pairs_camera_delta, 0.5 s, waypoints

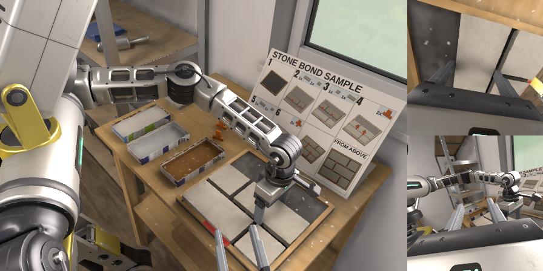R 58 178 559, -15 -77 62, 99 -10 11, 52. L 176 190 824, 0 75 66, -74 44 -50, 90. Base. Camera 726, 0 -75 -66

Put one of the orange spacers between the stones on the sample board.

R: position x=+0 y=+0 z=+0 | L: position x=-17 y=-71 z=+29 rotation rx=+0.9 ry=-10.3 rz=-14.5 grip=-40 | base forward=+0 left=+0 turn_left=+0.0
